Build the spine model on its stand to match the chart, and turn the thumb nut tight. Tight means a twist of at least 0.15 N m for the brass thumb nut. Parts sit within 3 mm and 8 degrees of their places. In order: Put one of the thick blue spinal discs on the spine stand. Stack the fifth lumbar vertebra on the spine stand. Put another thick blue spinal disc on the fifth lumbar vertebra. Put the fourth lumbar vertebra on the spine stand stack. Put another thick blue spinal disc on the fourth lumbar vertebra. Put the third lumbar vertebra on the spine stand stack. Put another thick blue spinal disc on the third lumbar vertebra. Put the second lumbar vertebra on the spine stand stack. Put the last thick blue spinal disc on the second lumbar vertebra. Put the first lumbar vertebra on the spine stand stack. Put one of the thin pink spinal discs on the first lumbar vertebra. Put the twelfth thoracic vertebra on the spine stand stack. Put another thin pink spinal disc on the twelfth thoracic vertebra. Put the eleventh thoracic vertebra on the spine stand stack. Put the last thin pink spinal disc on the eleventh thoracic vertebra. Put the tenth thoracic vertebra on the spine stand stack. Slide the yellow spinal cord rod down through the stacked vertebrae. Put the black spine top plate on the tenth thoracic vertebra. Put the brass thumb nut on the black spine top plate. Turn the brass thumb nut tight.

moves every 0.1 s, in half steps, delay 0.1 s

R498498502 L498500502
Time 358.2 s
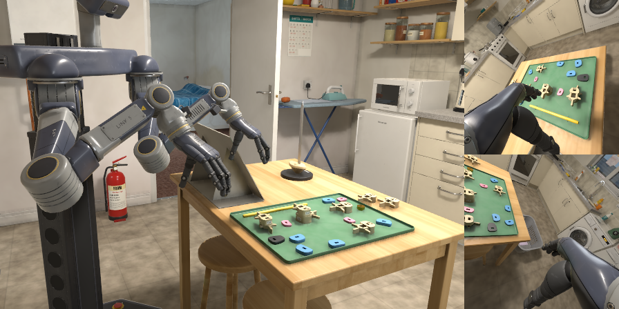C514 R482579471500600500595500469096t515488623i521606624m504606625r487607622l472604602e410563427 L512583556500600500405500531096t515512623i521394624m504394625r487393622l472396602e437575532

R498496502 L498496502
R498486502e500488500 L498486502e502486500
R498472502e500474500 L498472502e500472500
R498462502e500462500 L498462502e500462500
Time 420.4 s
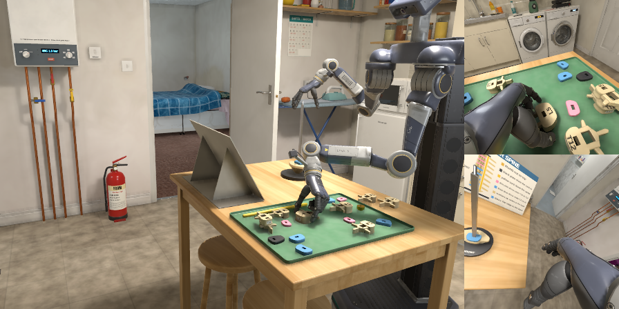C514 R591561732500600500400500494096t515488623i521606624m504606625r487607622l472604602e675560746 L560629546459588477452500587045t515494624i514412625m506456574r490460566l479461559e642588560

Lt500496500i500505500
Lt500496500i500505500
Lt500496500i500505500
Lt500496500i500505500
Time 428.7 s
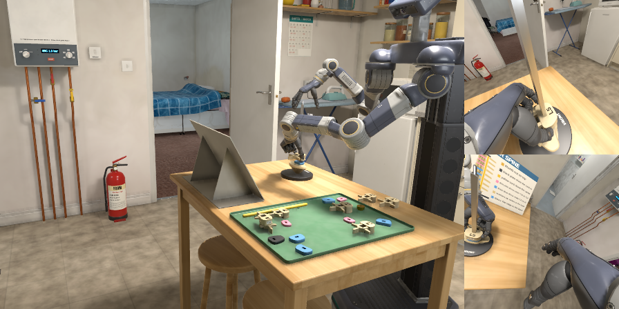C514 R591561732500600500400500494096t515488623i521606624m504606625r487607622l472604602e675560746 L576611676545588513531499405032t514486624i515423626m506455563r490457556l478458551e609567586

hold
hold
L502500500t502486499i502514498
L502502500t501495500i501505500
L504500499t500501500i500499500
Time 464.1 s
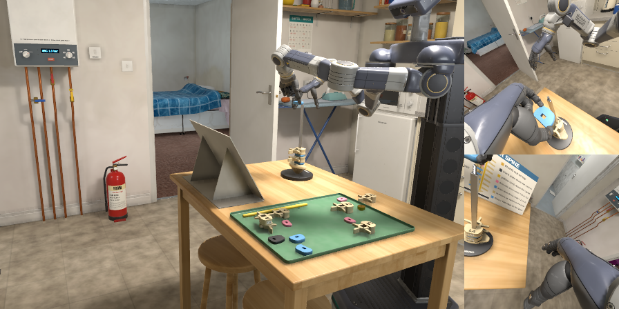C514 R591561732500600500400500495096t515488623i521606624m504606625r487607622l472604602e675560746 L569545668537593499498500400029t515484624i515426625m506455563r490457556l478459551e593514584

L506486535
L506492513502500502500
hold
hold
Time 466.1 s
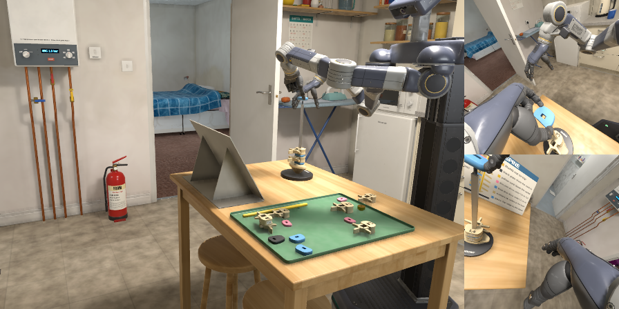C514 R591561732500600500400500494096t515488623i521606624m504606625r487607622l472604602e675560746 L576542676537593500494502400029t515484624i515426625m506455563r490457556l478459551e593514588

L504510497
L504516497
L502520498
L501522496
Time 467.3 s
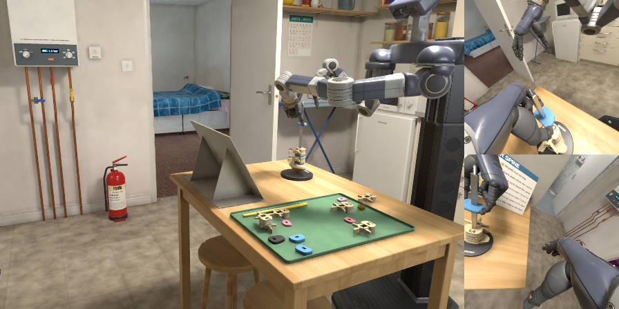C514 R591561732500600500400500494096t515488623i521606624m504606625r487607622l472604602e675560746 L576574676538593499494502400029t515484624i515425625m506455563r490457556l478459551e593529585

L502596498
L504582497
L504564497
L502540498
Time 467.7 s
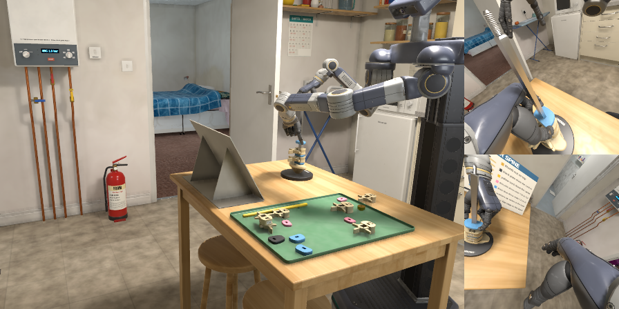C514 R591561732500600500400500495096t515488623i521606624m504606625r487607622l472604602e675560746 L576594676538593499495502400028t516484624i515425625m506455563r490457556l478459551e596540587

L502520498
hold
L504502497
hold
Lt499489499
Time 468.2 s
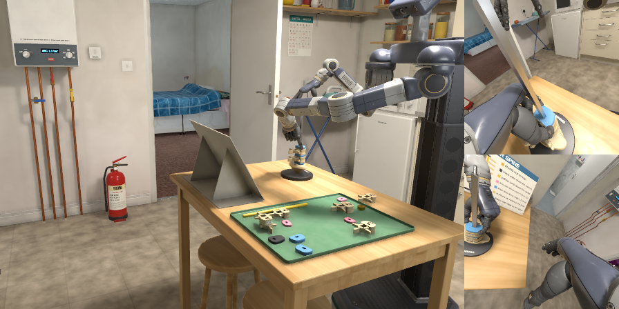C514 R591561732500600500400500494096t515488623i521606624m504606625r487607622l472604602e675560746 L576598676538593500495502400029t517484625i515425625m506455563r490457556l478459551e597543588

Lt500491499i501510499
Lt500497500i500503500
Lt500501500i500499500
Lt500502500i500498500
L502496498t500503500i500497500
L496478499t500504500i500496500
L489460496t499507500i500492500m500501505r500502503l500501502
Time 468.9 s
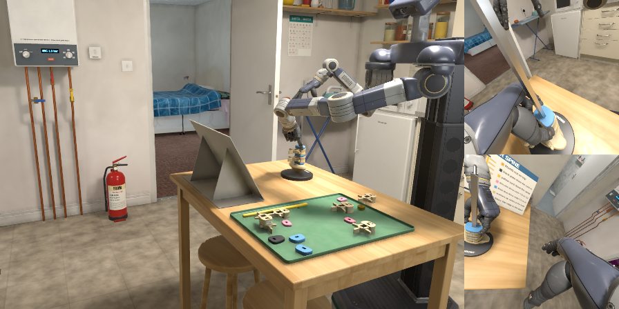C514 R591561732500600500400500494096t515488623i521606624m504606625r487607622l472604602e675560746 L576598676538593499494502400032t517486625i515423626m506455563r490457556l478459551e597543588

L477460484t499505500m500501506r500501503l501502505
L468468467t499503500m500500506r500502506l500501504e493478495
L472484438500498498500m500500506r500501504e493488463
L484500411m500500506l500500502e499504427
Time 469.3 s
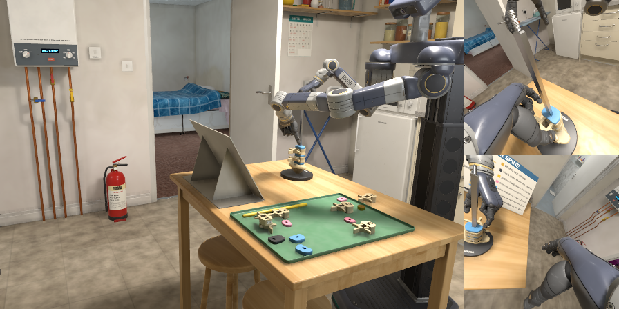C514 R591561732500600500400500494096t515488623i521606624m504606625r487607622l472604602e675560746 L571591673538593500495502400041t516492625i515415626m506456568r490458560l478461555e596539587

L501510394500496498500r500500502e505516404
L514514388500494498500r500500502e515520392
L522516386499494496500r500500502l501500502e525522394
L529518389499496496500r500500502e533522401
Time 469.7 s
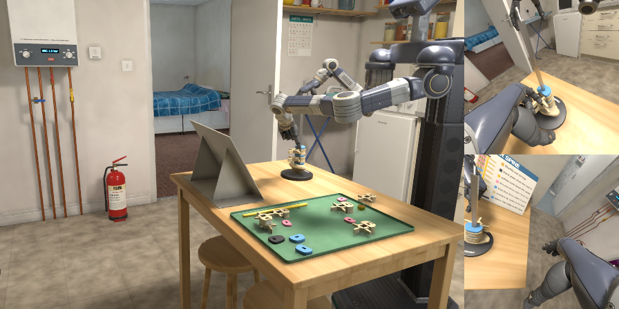C514 R591561732500600500400500494096t515488623i521606624m504606625r487607622l472604602e675560746 L570592651539592501498502400042t516492625i515415626m506456574r490459563l478461557e597541566

L533518390499496496500r500500502e542520405
L535520390499494496500l500500501e550518408
L535522392499494496500r500501501e556516415
L539522391499494496500e561518422
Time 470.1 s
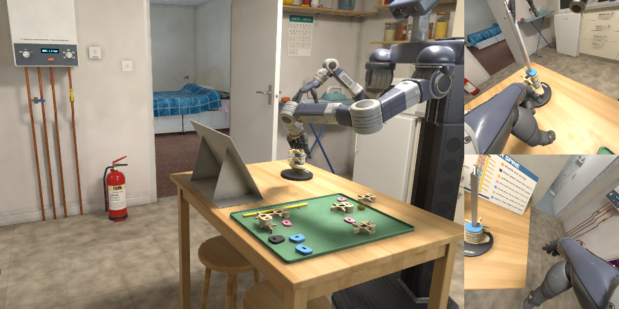C514 R591561732500600500400500494096t515488623i521606624m504606625r487607622l472604602e675560746 L577597627541591502503501400042t516492625i515415626m506456574r490459565l479461559e606546544

L540522393499494496500e566516429
L542524395499494494500e570514436
L542526395497494496500e573512442
L544528394497494496500e574510450
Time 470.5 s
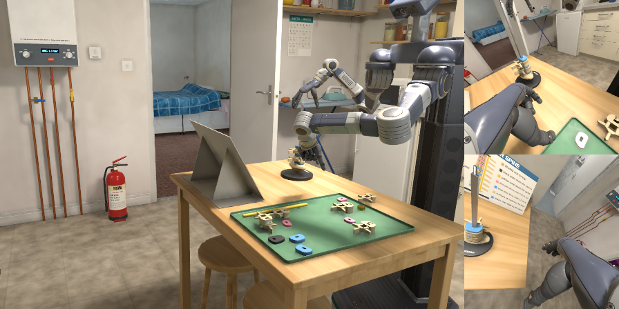C514 R591561732500600500400500494096t515488623i521606624m504606625r487607622l472604602e675560746 L585602603544590504508501400042t516492625i515415626m506456574r490460566l478461559e622549527

L544530396499494496500e573506456
L545534400499496496500
L541536411499496496500
L535538425
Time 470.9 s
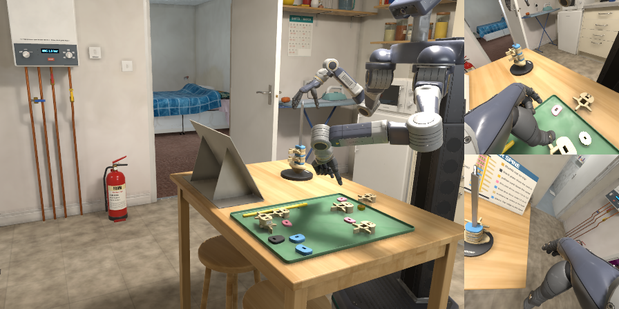C514 R591561732500600500400500494096t515488623i521606624m504606625r487607622l472604602e675560746 L595609580545589506512500401042t516492625i515415626m506456574r490460566l478461559e639552517

L525536449e529506493
L513530473e512502498
L506516489
hold
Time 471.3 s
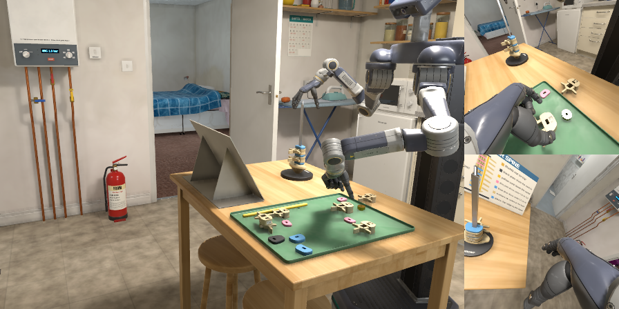C514 R591561732500600500400500495096t515488623i521606624m504606625r487607622l472604602e675560746 L601617568546588507514500401042t516492625i515415626m506456574r490460566l478461559e647554515

hold
hold
L500498500500498500500
L500502500
L500520502
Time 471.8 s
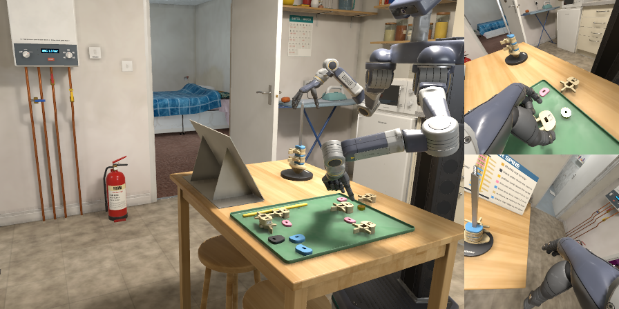C514 R591561732500600500400500494096t515488623i521606624m504606625r487607622l472604602e675560746 L601617568546588506514500401042t516492625i515415626m506456574r490460566l478461559e647554515

L500536502
L502542502
L502538502
L502528502
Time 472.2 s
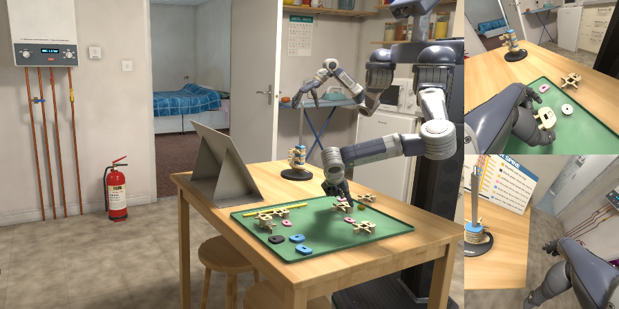C514 R591561732500600500400500494096t515488623i521606624m504606625r487607622l472604602e675560746 L601624568547588507514500401042t516492625i515415626m506456574r490460566l478461559e647557517

L500518500
hold
hold
hold
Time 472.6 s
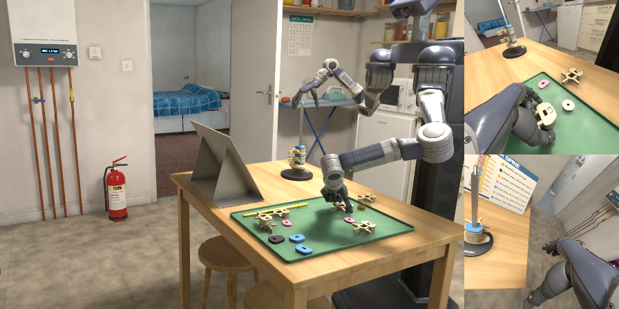C514 R591561732500600500400500494096t515488623i521606624m504606625r487607622l472604602e675560746 L601629568547588507514500401042t516492625i515415626m506456574r490460566l478461559e646559518

hold
hold
L500500502
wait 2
L502498500
hold
Lt499497500i500504500
L502500500
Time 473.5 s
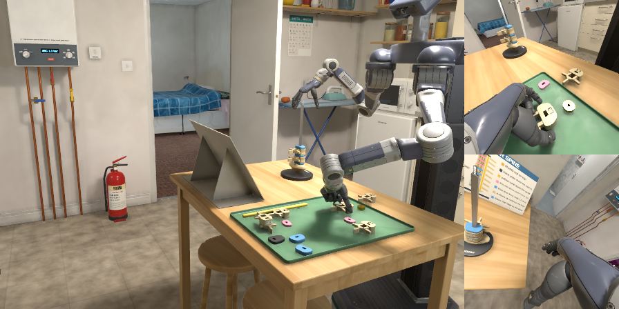C514 R591561732500600500400500494096t515488623i521606624m504606625r487607622l472604602e675560746 L600629569546588507514500401042t516492625i515415626m506456574r490460566l478461559e646559518

L502502500t500497500i500504500
Lt500497500i500505500
Lt500497500i500505500
Lt500497500i500505500
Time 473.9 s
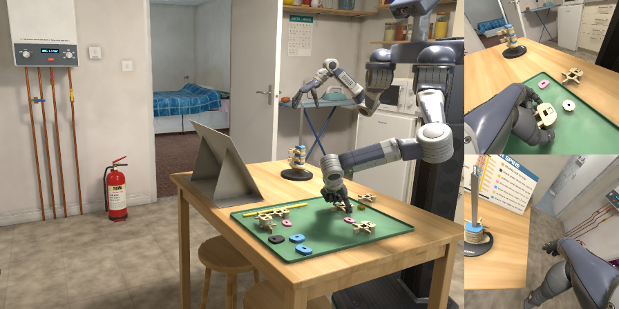C514 R591561732500600500400500494096t515488623i521606624m504606625r487607622l472604602e675560746 L601629569546588507514500401036t515489625i515420626m506456574r490460566l478461559e646560518

Lt500497500i500505500
Lt500496500i500505500
Lt500498500i500503500
Lt501491499i501509498m500500498r500499498l500500499
Lt501484498i502515497m500500497r500500497l501500497
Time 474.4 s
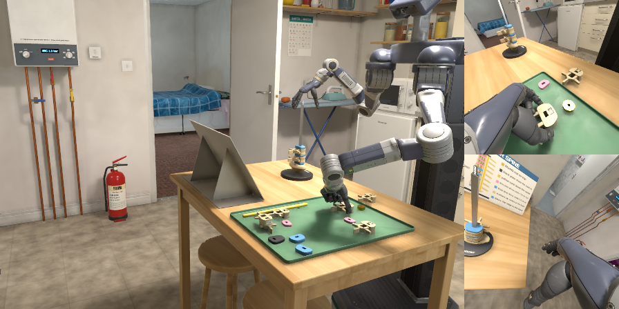C514 R591561732500600500400500494096t515488623i521606624m504606625r487607622l472604602e675560746 L601629569546588507514500401032t515487625i515424626m506456574r490460566l478461559e646560518

Lt501482497i502517496m500500497
L500496500t501481497i502518496m500500497r500500497e495492497
L500476500m500500497r500500497l501500498e498484490
L501452504m500500497l500500498e502480487
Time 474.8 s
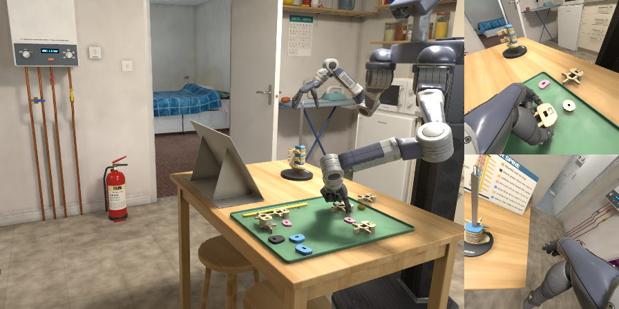C514 R591561732500600500400500494096t515488623i521606624m504606625r487607622l472604602e675560746 L600628569546588507514500401030t515485624i515426625m506456570r490460562l479461556e646559518

L495428517500498500500m500500497r500500497l500500498e497474486
L488412533m500500497l500500498e486470488
L479408551500498500500e470468493
L473410564500496500500m500500497r500499498l500499498e458470502
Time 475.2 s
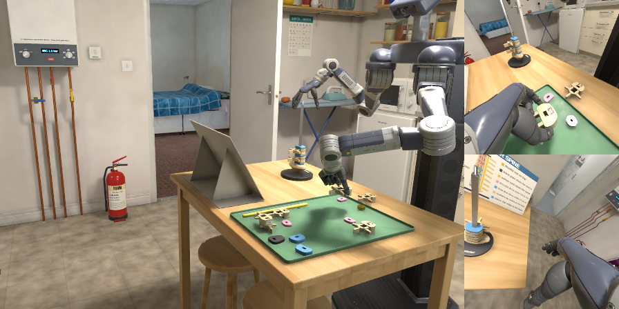C514 R591561732500600500400500495096t515488623i521606624m504606625r487607622l472604602e675560746 L598612574546588507516500401030t515485625i515426625m506456566r490460559l479460554e645553515

L469416573e449472509
L468420579502496500500e442474517
L466424583502494500500m500499498r499499498l500499499e437474524
L467428585500494500500e434470530
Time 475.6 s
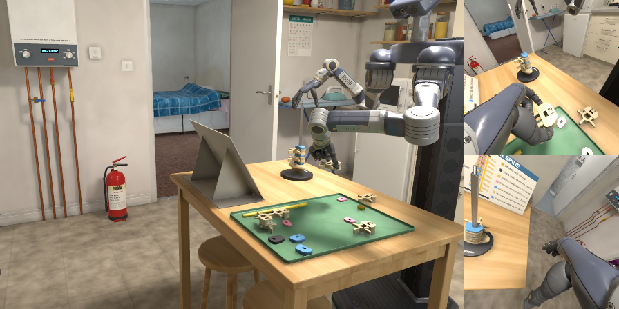C514 R591561732500600500400500494096t515488623i521606624m504606625r487607622l472604602e675560746 L590593591546588508518500402030t515485625i515426625m506456564r490459558l479460552e634547517

L467432587500494500500e431468537
L465434588t502482497r500498499l500499499e433468543
L465434588502494500500e434468549
L465436590e437464554
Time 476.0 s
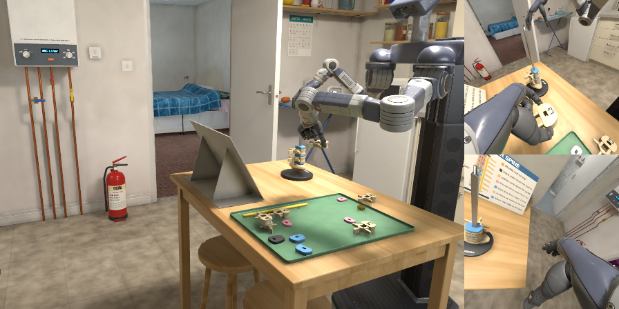C514 R591561732500600500400500495096t515488623i521606624m504606625r487607622l472604602e675560746 L582578610546588510522499402030t515485624i515426625m506455562r490458556l478458551e619539525

L466438592500494502500e438462562
L466438592500494502500e443462567
L468440591500494500500e448462572
L468440593500494500500e453458578
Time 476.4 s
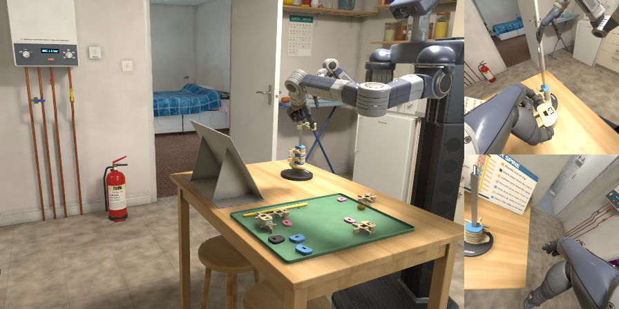C514 R591561732500600500400500494096t515488623i521606624m504606625r487607622l472604602e675560746 L574564631546588512526499403030t515485624i515426625m506455562r490457556l478458550e605531538

L468440593502494502500e458458583
L470440593
L472442594500496500500
L475446596500494500500
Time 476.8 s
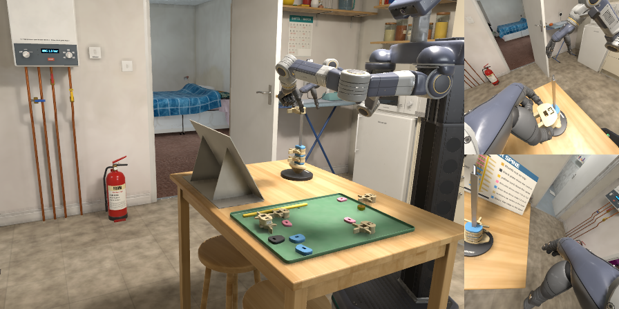C514 R591561732500600500400500494096t515488623i521606624m504606625r487607622l472604602e675560746 L567551653545588513529500404030t515485624i515426625m506455562r490457556l478458550e596522557

L482452589e491466593
L492458577500498502500e499464582
L504470554500498502500
L514484532
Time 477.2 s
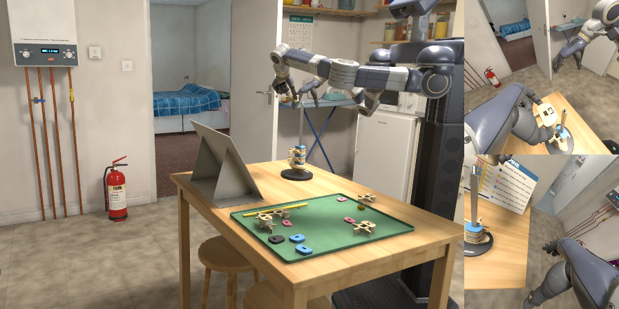C514 R591561733500600500400500494096t515488623i521606624m504606625r487607622l472604602e675560746 L563541672545588514531499405030t515485624i515426625m506455562r490457556l478458550e593514578

L510494512
hold
hold
hold
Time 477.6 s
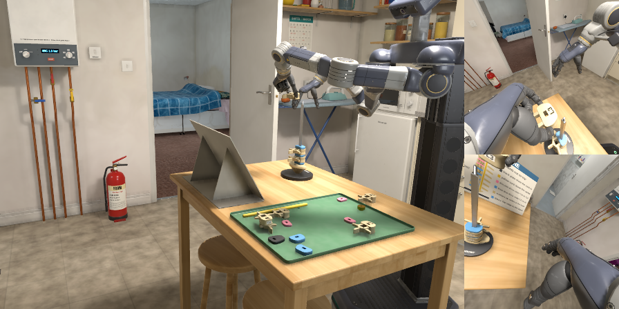C514 R591561732500600500400500494096t515488623i521606624m504606625r487607622l472604602e675560746 L564540675545588515532500405030t515485624i515426625m506455562r490457556l478458550e593513582

hold
L504498497
L505498495
hold
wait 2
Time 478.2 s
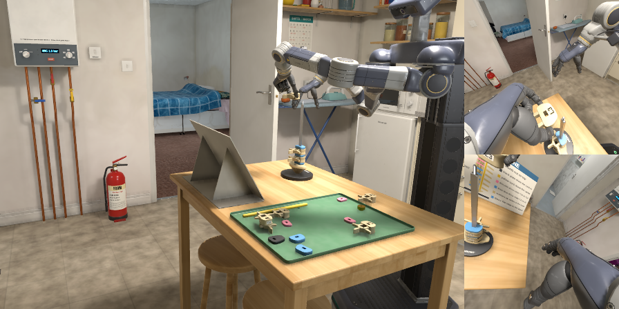C514 R591561732500600500400500494096t515488623i521606624m504606625r487607622l472604602e675560746 L564540675545588515532500405030t515485624i515426625m506455562r490457556l478458550e593513581

L522500500500500502500
L541500503498500502500
L545500502498502502500
L539500501499502504500
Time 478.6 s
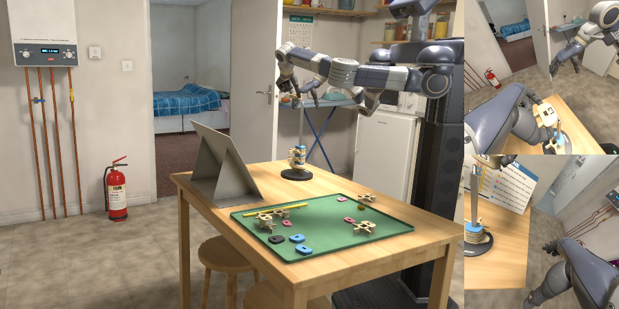C514 R591561732500600500400500494096t515488623i521606624m504606625r487607622l472604602e675560746 L569540675544589514532499405030t515485624i515426625m506455562r490457556l478458550e593513579

L527500501
L516500499
L508506499
L504512497e498502502
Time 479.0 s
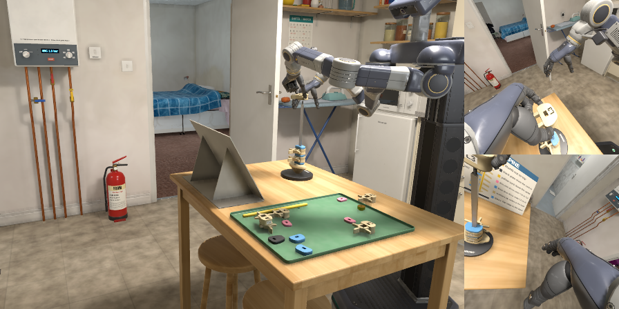C514 R591561732500600500400500494096t515488623i521606624m504606625r487607622l472604602e675560746 L574541676542590513531499405030t515485624i515426625m506455562r490457556l478458550e593513576

L504516497e498504502
L504518497e500506498
L502522498
L502526498
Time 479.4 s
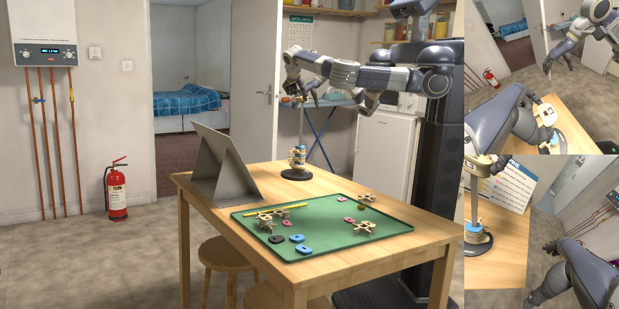C514 R591561732500600500400500494096t515488623i521606624m504606625r487607622l472604602e675560746 L575544676543590513531499405030t515485624i515426625m506455562r490457556l478458550e593514575

L502538498
L502552498
L502572498
L502588500e502544498
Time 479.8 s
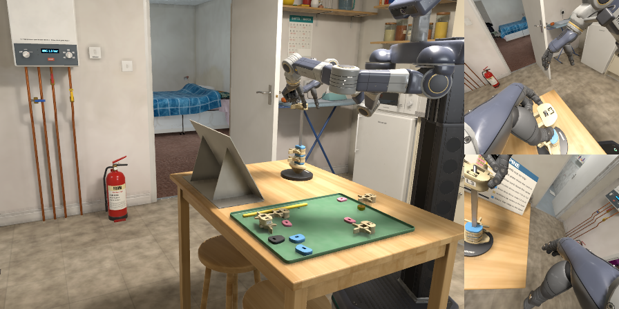C514 R591561732500600500400500494096t515488623i521606624m504606625r487607622l472604602e675560746 L574553676543589513531499405030t515485624i515426625m506455562r490457556l478458550e593519575

L504594499e502548502
L502592498e505552503
L502592498t500481497e507552505
L504592499e508548509
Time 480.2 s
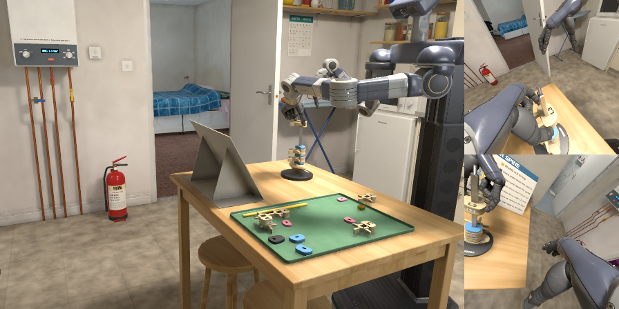C514 R591561732500600500400500494096t515488623i521606624m504606625r487607622l472604602e675560746 L574574676543589513531499405030t515486624i515426625m506455562r490457556l478458550e593530574

L502578500e508538509
L502560498
L502538500
L502518500
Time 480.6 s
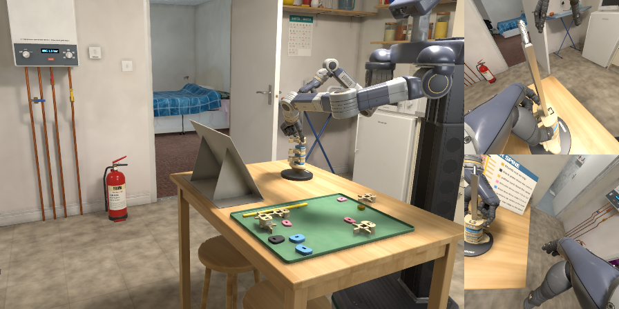C514 R591561732500600500400500494096t515488623i521606624m504606625r487607622l472604602e675560746 L574591676543589513531499405030t514485624i515426625m506455562r490457556l478458550e595539576

L502504500
hold
hold
hold
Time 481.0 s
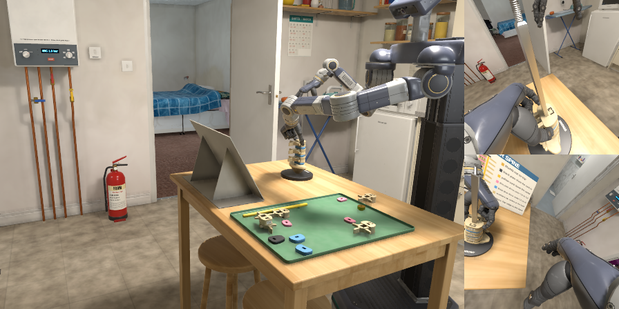C514 R591561732500600500400500494096t515488623i521606624m504606625r487607622l472604602e675560746 L574594676543590513531499405030t515486624i515426625m506455562r490457556l478458550e596541576

Le507520503
Le513540506
Le516548509
Le519548513
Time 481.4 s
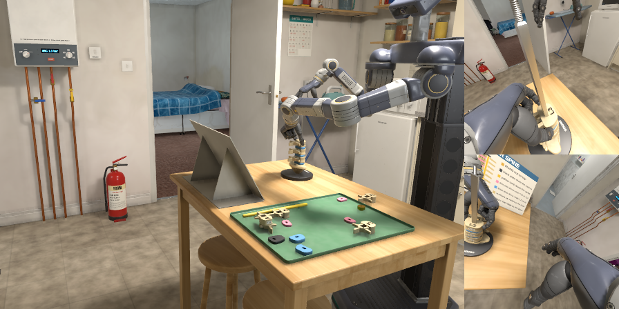C514 R591561732500600500400500494096t515488623i521606624m504606625r487607622l472604602e675560746 L574594676543590513531499405030t515486624i515426625m506455562r490457556l478458550e597545577

Le521546516
Le522544518
Le522542522
Le523540524
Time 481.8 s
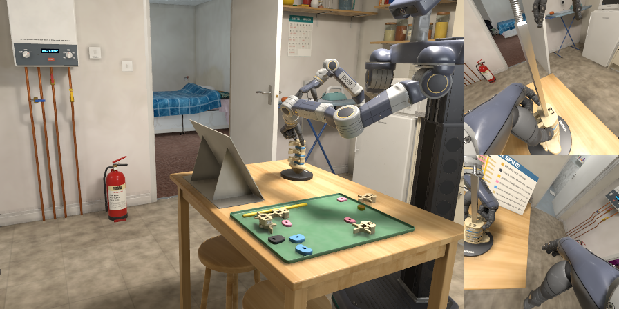C514 R591561732500600500400500495096t515488623i521606624m504606625r487607622l472604602e675560746 L574594676543590513531499405030t515486624i515426625m506455562r490457556l478458550e601555579

Le523536526
Le523532528
Le526530532
L502500498e521524529
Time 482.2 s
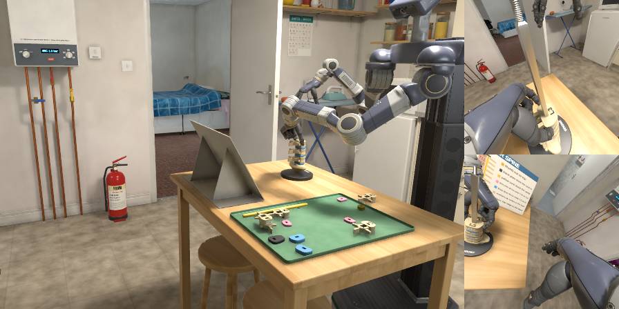C514 R591561732500600500400500494096t515488623i521606624m504606625r487607622l472604602e675560746 L574594676543589513531499405030t515486624i515426625m506455562r490457556l478458550e606563585

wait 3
L502502498t501490499i501509499
Lt500501500i500501500
Lt500502500i500499500
L502496498t500503500i500497500
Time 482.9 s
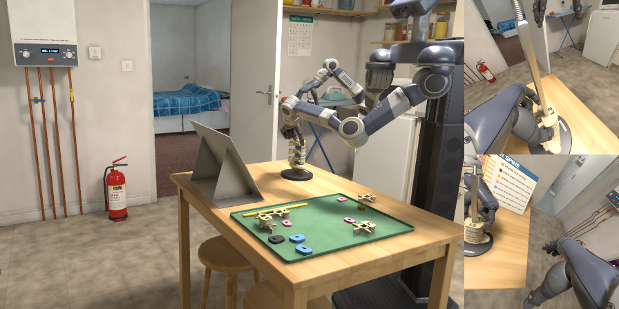C514 R591561732500600500400500494096t515488623i521606624m504606625r487607622l472604602e675560746 L574594676542590513531499405032t515487624i516425625m506455562r490457556l478458550e609566588

L497478494t500503500i500496500
L488458488t500506500i500491500m500501503r500501502l500501501
L472458469500498500500t500503500m500501507r500504503l501503503
L459470444500494500500t500501500m500502508r500501505l500502504
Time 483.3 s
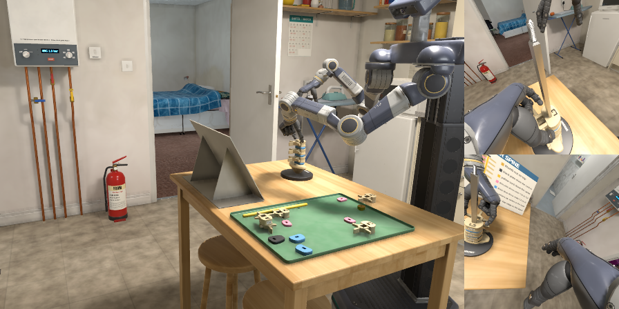C514 R591561732500600500400500494096t515488623i521606624m504606625r487607622l472604602e675560746 L572589674542590513531499405040t515492625i516419625m506456564r490458557l478458551e608564588

L454486415502484500500t500499500m500501507r500501504l501502506
L456498392502474500500m500500505r500498505
L464508382500468500500r500501505l501500504
L472512379500464500500t500499500r500501504
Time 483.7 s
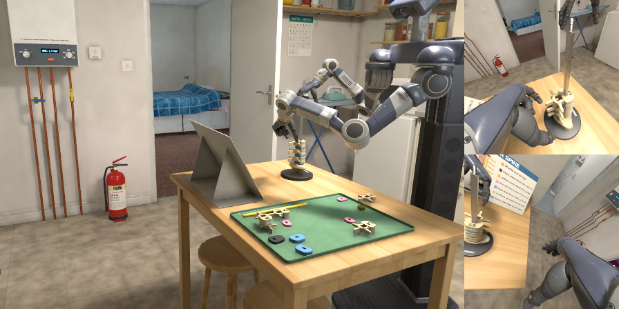C514 R591561732500600500400500494096t515488623i521606624m504606625r487607622l472604602e675560746 L562587655540589520545500411041t515492624i516416625m506457573r490459562l479461557e608566578

L478514378500460498500m500500501l500500502
L482516377500458498500r500500501e552536440
L484518377500456500500e557536447
L486518379500456500500e560536459
